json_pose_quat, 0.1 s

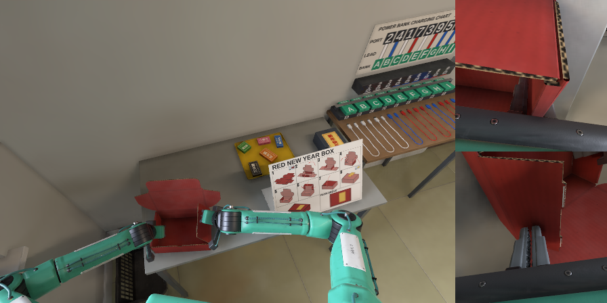R 534 45 928, 47 45 -76, 6 84 54, 4. L 553 271 822, 44 -3 -90, 8 100 1, 9. Base. Camera 101 -42 1872, 63 -3 -78, -12 -99 -5
{"right": {"position": [0.534, 0.045, 0.928], "rotation": [0.222, 0.098, 0.933, 0.267], "gripper": 0.004}, "left": {"position": [0.553, 0.271, 0.822], "rotation": [0.226, 0.041, 0.973, -0.006], "gripper": 0.009}, "base": [0.000, 0.000, 0.000]}

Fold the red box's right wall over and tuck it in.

{"right": {"position": [0.534, 0.046, 0.922], "rotation": [0.219, 0.093, 0.936, 0.260], "gripper": 0.044}, "left": {"position": [0.554, 0.271, 0.815], "rotation": [0.235, 0.043, 0.971, -0.007], "gripper": 0.005}}
